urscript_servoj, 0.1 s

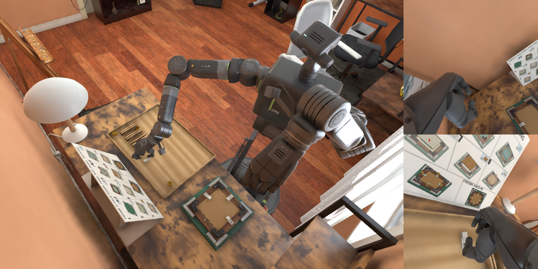R joints 69 69 -99 90 37 -52 92, 477 -490 38, 1 1 -100, 74 -67 0, 14, tips 17 26 106, 17 68 107, 6 43 74, -10 40 66, -22 39 59. L joints 121 -1 -56 33 65 -98 18, 581 34 621, 0 0 -100, -97 25 0, 6, tips 17 -32 106, 18 -62 108, 6 -43 74, -10 -41 66, -22 -39 59. Torso joints 321. Base. Camera 893 35 1145, -53 -27 -81, -56 82 8
servoj([1.2088, 1.2036, -1.7347, 1.5775, 0.6456, -0.9137, 1.6037]) # right
rq_move(217) # right
set_thumb([0.017, 0.026, 0.106]) # right
set_index([0.017, 0.068, 0.107]) # right
set_middle([0.006, 0.043, 0.074]) # right
set_ring([-0.010, 0.040, 0.066]) # right
set_little([-0.022, 0.039, 0.059]) # right
servoj([2.1118, -0.0094, -0.9736, 0.5828, 1.1305, -1.7135, 0.3142]) # left
rq_move(240) # left
set_thumb([0.017, -0.032, 0.106]) # left
set_index([0.018, -0.062, 0.108]) # left
set_middle([0.006, -0.043, 0.074]) # left
set_ring([-0.010, -0.041, 0.066]) # left
set_little([-0.022, -0.039, 0.059]) # left
set_torso([0.321])
set_base([0.000, 0.000, 0.0000])

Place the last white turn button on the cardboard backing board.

servoj([1.1968, 1.1626, -1.7070, 1.5669, 0.6559, -1.0522, 1.7431]) # right
set_little([-0.021, 0.039, 0.060]) # right
servoj([2.1123, -0.0103, -0.9736, 0.5808, 1.1305, -1.7133, 0.3133]) # left
set_thumb([0.017, -0.032, 0.107]) # left
set_index([0.017, -0.062, 0.108]) # left
set_little([-0.021, -0.039, 0.059]) # left
set_base([0.000, 0.000, 0.0002])
